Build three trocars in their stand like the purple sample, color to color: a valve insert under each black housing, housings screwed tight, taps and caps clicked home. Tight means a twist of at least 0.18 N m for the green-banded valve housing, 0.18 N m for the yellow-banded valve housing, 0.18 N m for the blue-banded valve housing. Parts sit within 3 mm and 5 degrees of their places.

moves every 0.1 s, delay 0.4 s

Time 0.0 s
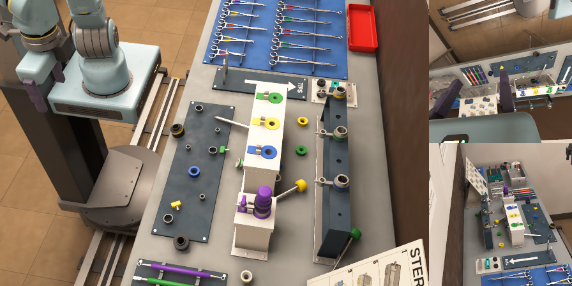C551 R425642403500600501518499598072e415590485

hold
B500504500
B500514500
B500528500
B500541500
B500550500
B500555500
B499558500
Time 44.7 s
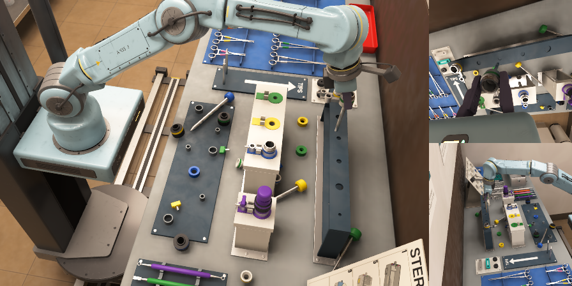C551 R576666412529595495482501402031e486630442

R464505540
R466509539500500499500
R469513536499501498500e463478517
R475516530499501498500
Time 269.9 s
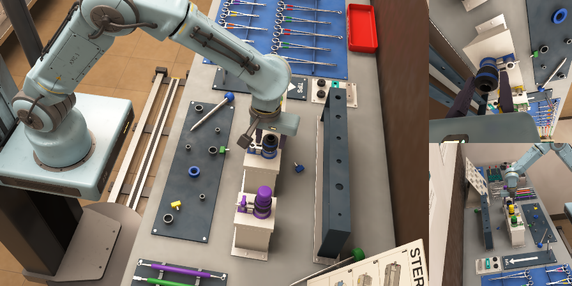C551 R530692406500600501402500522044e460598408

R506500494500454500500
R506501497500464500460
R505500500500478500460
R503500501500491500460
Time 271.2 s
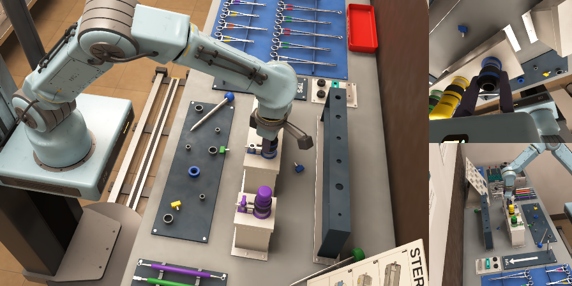C551 R533692401500600501451501413034e460603395

R496501507500552500500
R498501508500553500500
R499501508500554499500
R501501508500553499500e502496522
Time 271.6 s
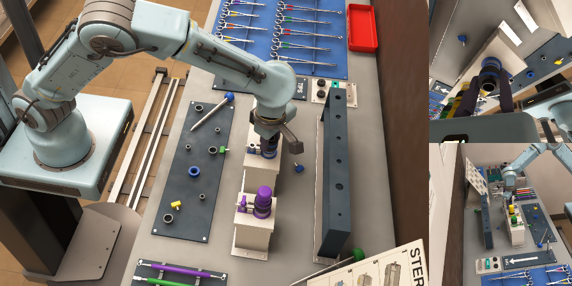C551 R532692402500600501424500435034e460601398

R503502507500552499500e504498522
R504502507500554500500
R505502505500554499500
R507502504500555499500
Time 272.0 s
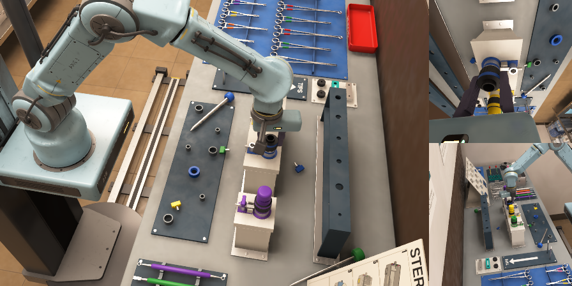C551 R531692405500600501401500511034e460599406

R508502503500556499500
R508502501499556499500
R507502499499547499500
R505502498499532499500
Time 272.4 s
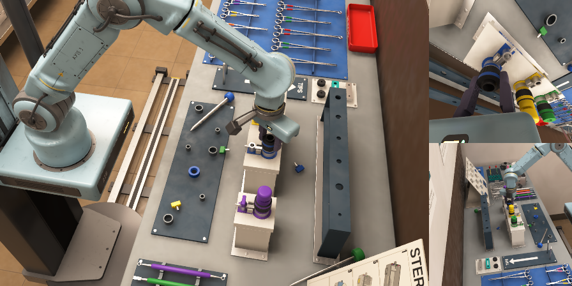C551 R533692408500600501438500579034e462598415

R503502498499522500500
R503502498499518500500
R502502498499518500500
R502502498499518500500
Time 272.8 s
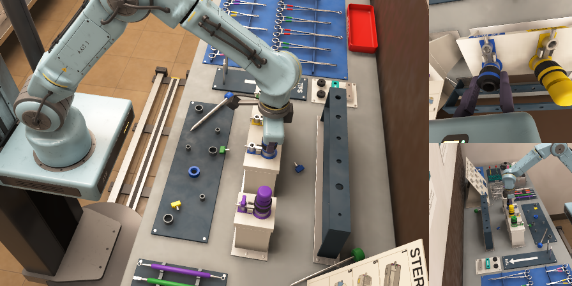C551 R536692409501600500513500599034e465600422

R503502496499529500500
R505502494499543500500
R505502492499553500500
R504502491499556500500
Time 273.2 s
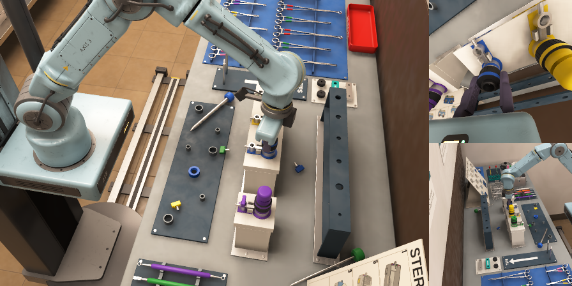C551 R537692409501600500542500591034e466601424

R502502491499555500500
R500501490499556500500
R498502490499556500500
R496502491499555500500e507510520
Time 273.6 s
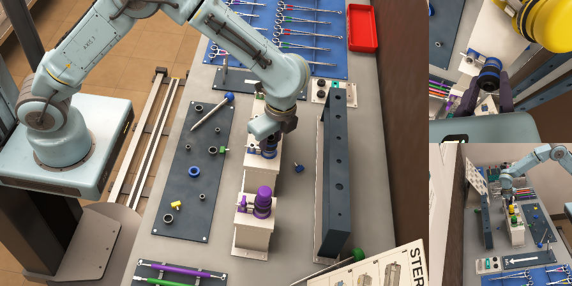C551 R539692407500600500587500550034e469603429

R495502492500556501500
R494502494500556501500
R493501495499555500500
R492501497499555500500
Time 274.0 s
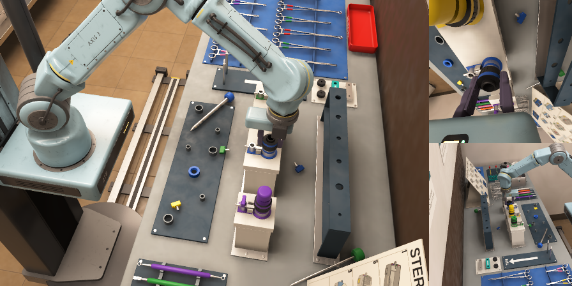C551 R540692404500600499595500468034e471606435

R491501499500556500500
R491502500500556500500
R491501502500556500500
R492501504500555500500
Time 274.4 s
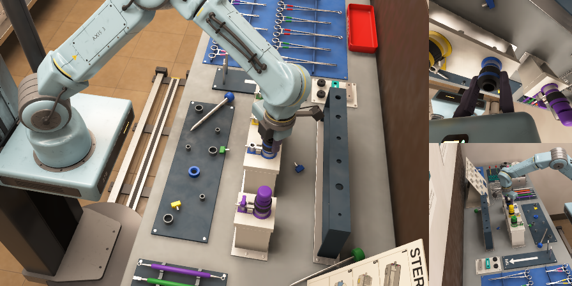C551 R537692401499600499539500408034e474611443

R494501504500548500500
R496501504500536500500e506518519
R498501502500522500500e506516515
R499501501499509500500
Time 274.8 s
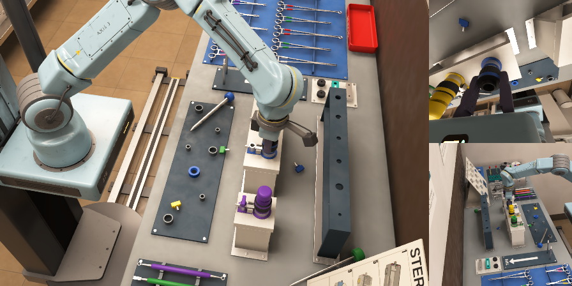C551 R534692401500600500456500410034e475616453

hold
hold
R500501499500499500510
R500501499500499500509
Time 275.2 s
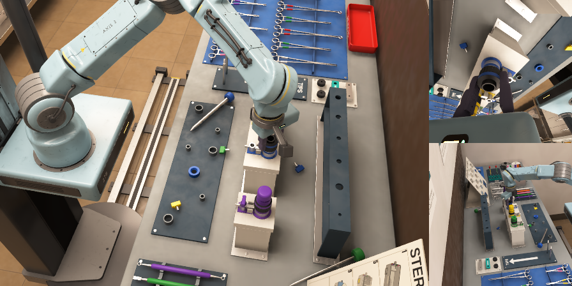C551 R532692402500600500415500448034e478623461

R500501500
hold
R500500500500497500500
R500499497500487500500
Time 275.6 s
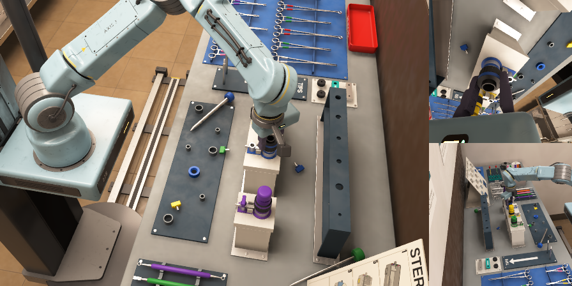C551 R532692403500600500414500449035e478623462

R500498494500475500500
R503499493500460500500
R507500494500448500500
R510500495499443500500
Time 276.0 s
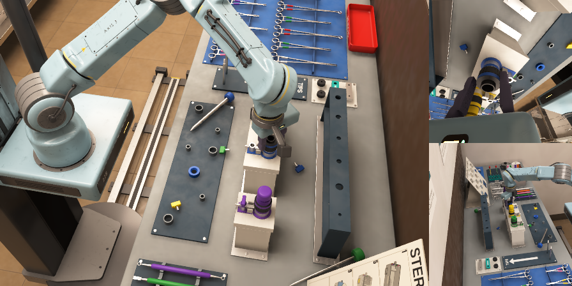C551 R532693403500600500414500449044e478623462

R511499497499443500500
R511500500500443500500
R510500503500444500500
R509500505499445500500
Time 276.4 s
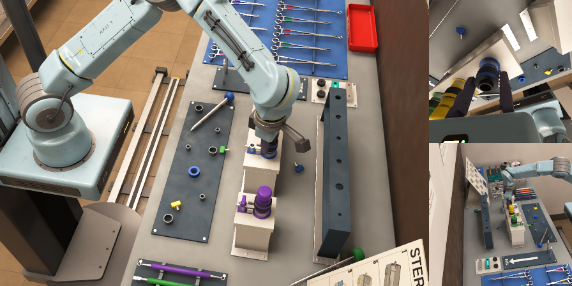C551 R533692400500600500457500410044e476617454

R508500506499444500500
R507499508500443500500
R505500509500443500500
R502500510500444500500
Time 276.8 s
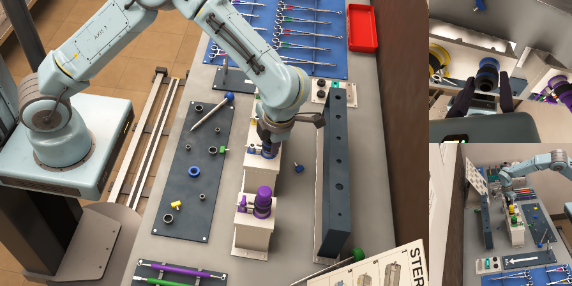C551 R538692400500600500541500409044e474611443

R500500511500444500500
R498500510499444500500
R496500510499444500500
R494500509500444500500
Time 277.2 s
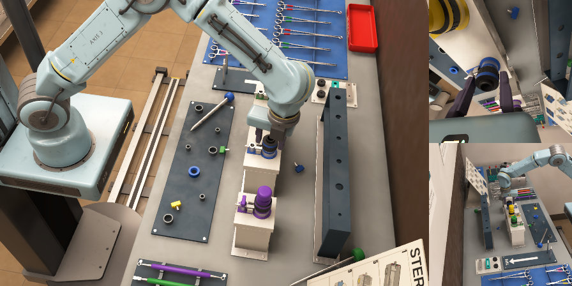C551 R541692403501600500596499472044e472607436

R493500507500444500500
R491500505499445500500
R490500503499443500500
R489499501499443500500
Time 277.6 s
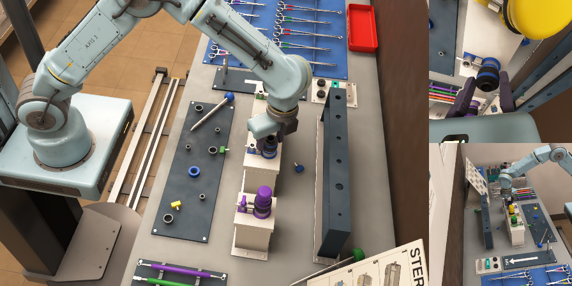C551 R540692408501600500584499554044e469604429

R490500499499444500500
R490500497500443500500
R491500494500444500500
R492500492499445500500
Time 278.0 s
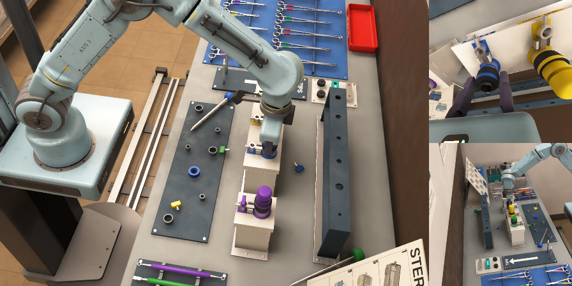C551 R536692410501600501513499599044e465600422

R494500492499446500500
R496500491500446500500
R498500490500446500500
R500500490499447500500
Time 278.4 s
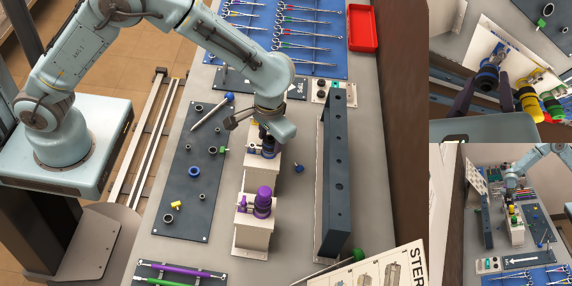C551 R532692409500600501433499574044e461598414

R502500491499447500500
R505500493500455501500
R506500496500466501460
R504501499500481500460
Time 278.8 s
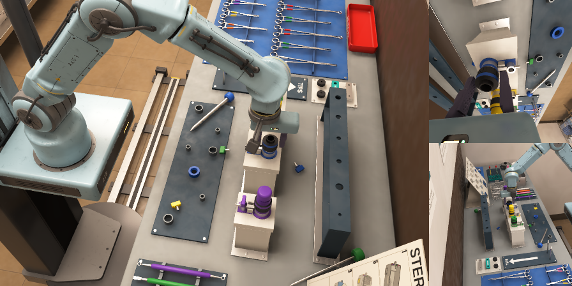C551 R530692405500600501400500501044e459598406

R501500500500493500460
R500500500500499500500
hold
hold
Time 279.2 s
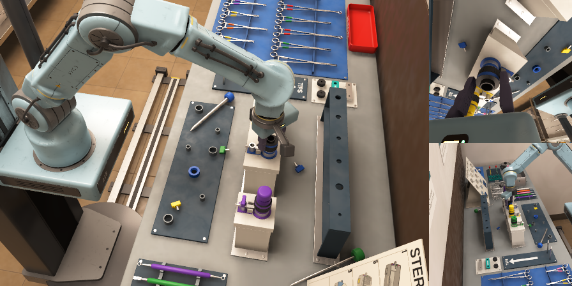C551 R532692402500600500421500439041e460601399

hold
hold
R499501501500512500500
R498501503500525500500
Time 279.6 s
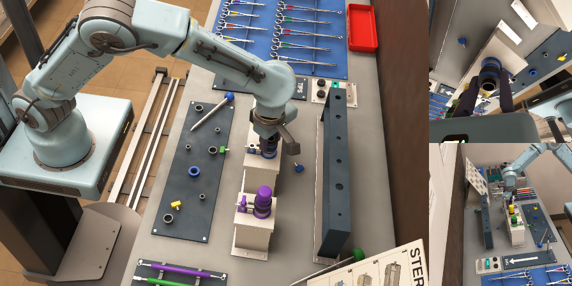C551 R532692402500600501425500434035e460601398

R497501505500538500500
R498501507500547499500e500495520
R499501508500552499500e501495522
R500501508500552499500e502497520
R502501508500552499500e503498519
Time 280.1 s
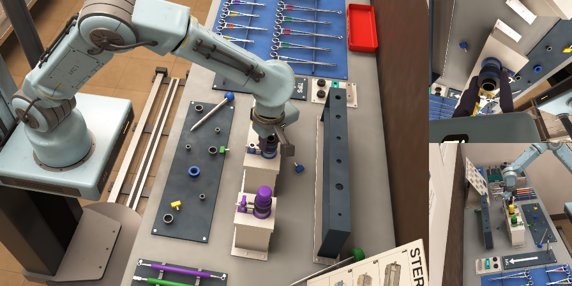C551 R532692402500600501414500449035e460600400

R504502507501554499500e505500519
R506502506501555499500
R507502505500556499500
R508502504500555499500
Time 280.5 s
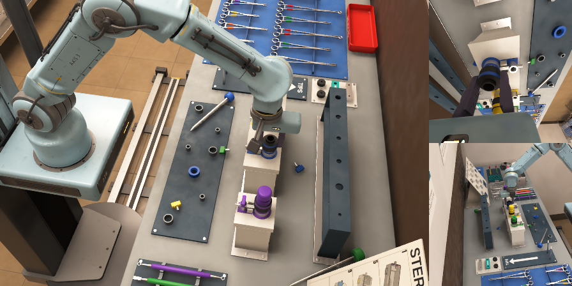C551 R531692406500600500402500522035e460598409

R508502502500555499500
R508502500500555500500
R508502498500555500500
R508502496500554499500
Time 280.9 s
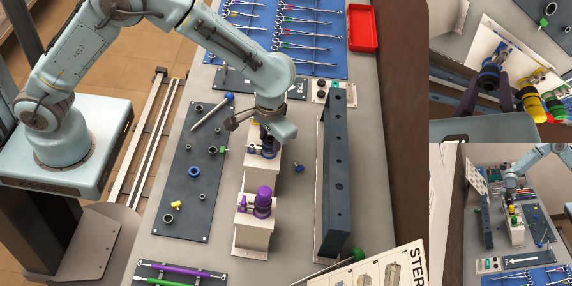C551 R533692409501600500451500587035e462599417

R507502495499555499500
R506502493500555500500
R504502492500555500500
R503501492500555500500
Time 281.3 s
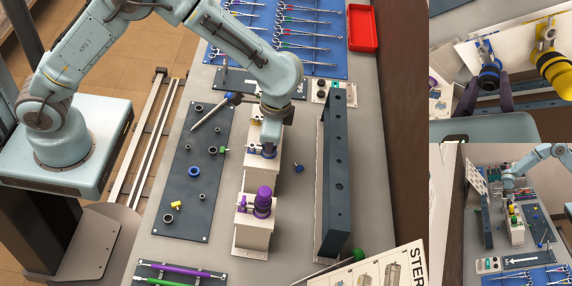C551 R537692409500600500532500595035e466601424

R501501491500555500500
R499501491500556500500
R497501492500555500500
R496501493500555500500
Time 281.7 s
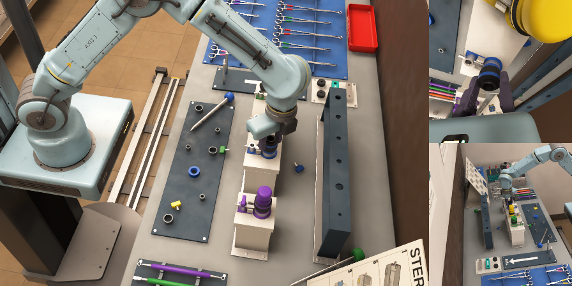C551 R540692407500600499592500540035e470604431

R495501493500555500500e506510520
R493501495500555499500
R492501496499555499500
R493502498500549500500
